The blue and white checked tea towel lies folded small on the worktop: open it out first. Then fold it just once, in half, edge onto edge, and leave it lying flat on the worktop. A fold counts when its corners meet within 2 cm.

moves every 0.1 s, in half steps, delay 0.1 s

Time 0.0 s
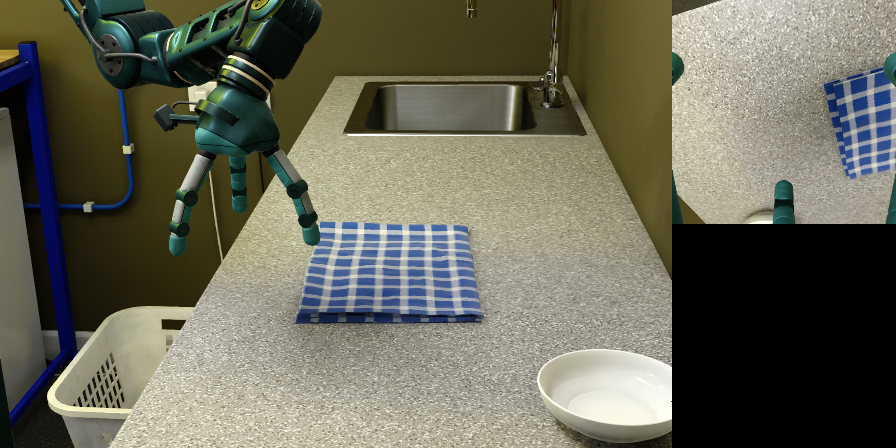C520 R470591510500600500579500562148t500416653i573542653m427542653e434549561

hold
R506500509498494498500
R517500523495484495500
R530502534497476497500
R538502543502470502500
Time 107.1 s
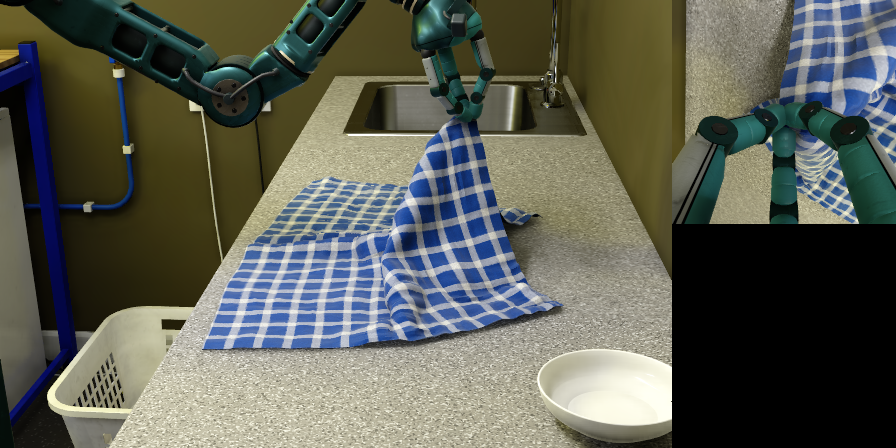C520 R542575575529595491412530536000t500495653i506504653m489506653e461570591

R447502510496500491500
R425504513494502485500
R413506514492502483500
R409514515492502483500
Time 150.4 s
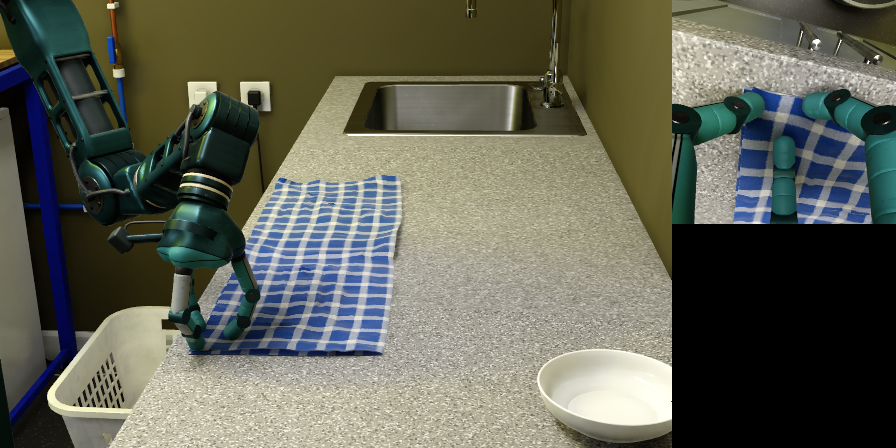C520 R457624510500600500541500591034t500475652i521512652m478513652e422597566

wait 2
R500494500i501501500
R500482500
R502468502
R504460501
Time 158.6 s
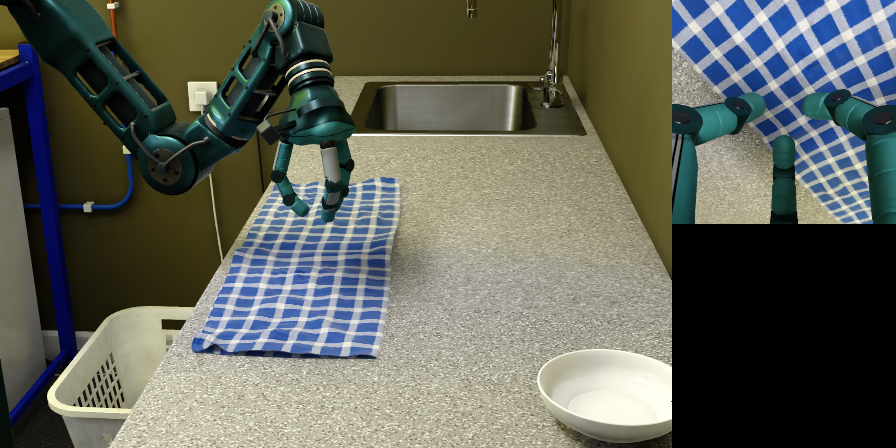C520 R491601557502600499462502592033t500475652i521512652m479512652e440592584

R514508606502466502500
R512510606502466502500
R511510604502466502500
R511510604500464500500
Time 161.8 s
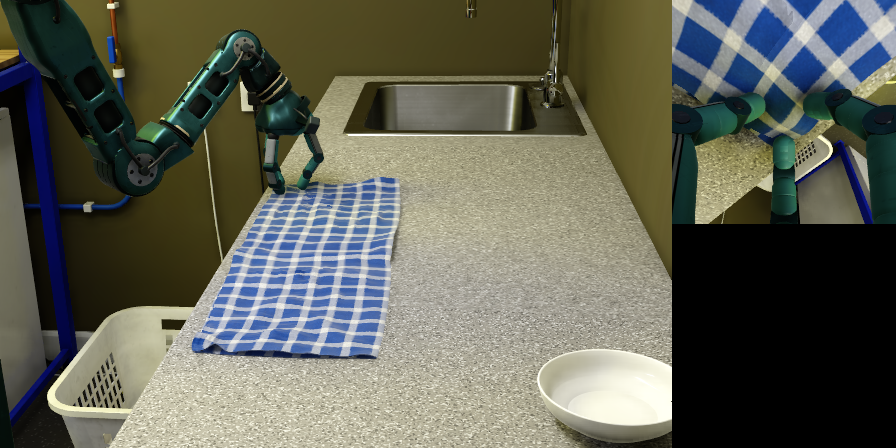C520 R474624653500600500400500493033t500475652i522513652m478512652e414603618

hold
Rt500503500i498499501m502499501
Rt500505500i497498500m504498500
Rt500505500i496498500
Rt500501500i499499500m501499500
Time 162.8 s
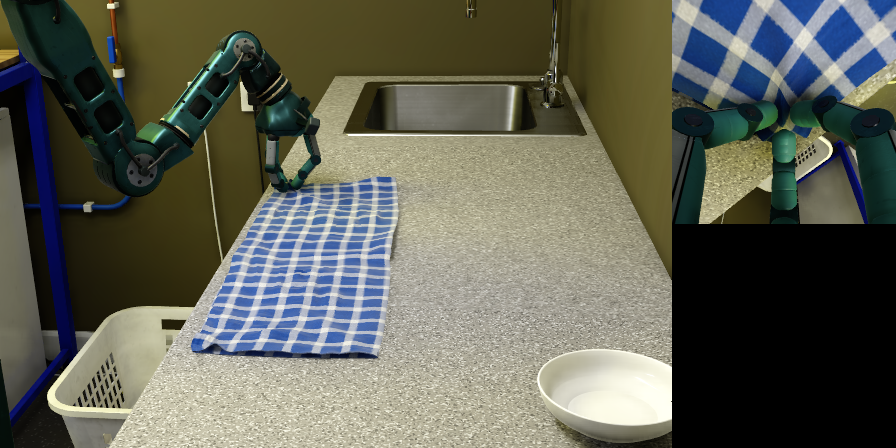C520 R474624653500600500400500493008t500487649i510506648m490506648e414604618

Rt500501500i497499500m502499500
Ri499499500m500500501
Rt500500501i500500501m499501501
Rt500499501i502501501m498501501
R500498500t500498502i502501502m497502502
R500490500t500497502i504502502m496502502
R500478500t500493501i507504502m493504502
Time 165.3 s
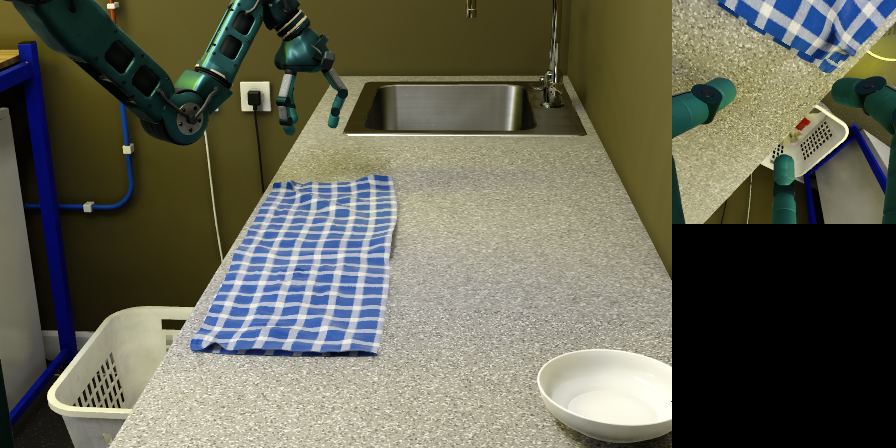C520 R483599669499600499400499502079t500452652i541524653m459524652e431587637

R504494507
R500500500500500500500
hold
R500500500
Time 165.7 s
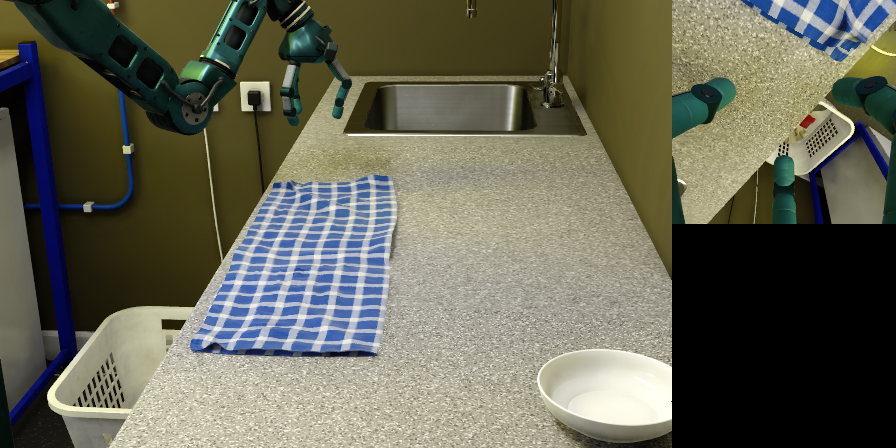C520 R484597672500600500400500503080t500452652i541524653m458524652e432585640

hold
hold
hold
hold
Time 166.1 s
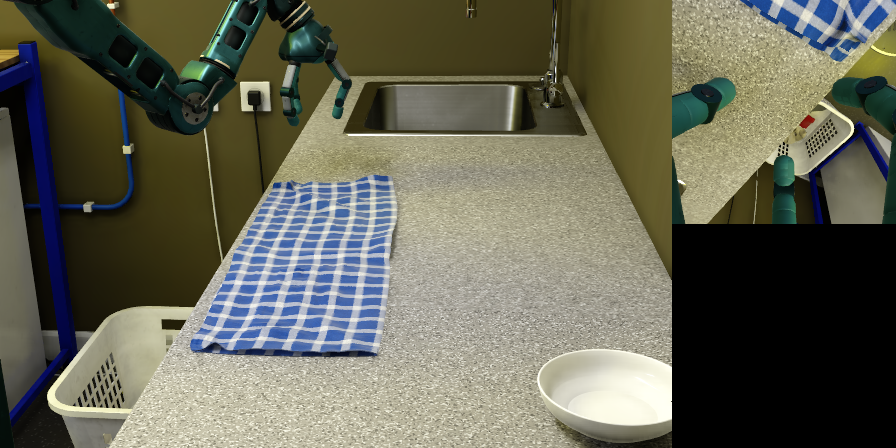C520 R484597672500600500400500503080t500452652i541524653m458524652e432585640

hold
hold
hold
hold
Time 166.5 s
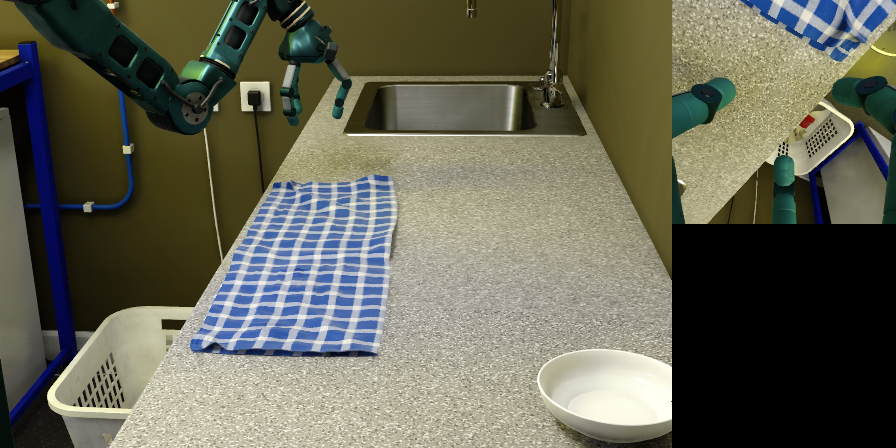C520 R484597672500600500400500503080t500452652i541524653m458524652e432585640

done
